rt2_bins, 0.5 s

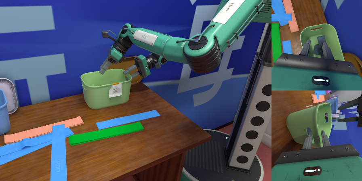R 589 211 123, 69 62 -38, 28 25 93, 28. L 676 324 190, 57 20 -80, 33 -94 0, 40. Camera 313 1194 593, 20 -86 -48, -97 -25 5

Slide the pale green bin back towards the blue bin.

0 88 91 151 128 128 128 189 115 155 127 130 100 188 163
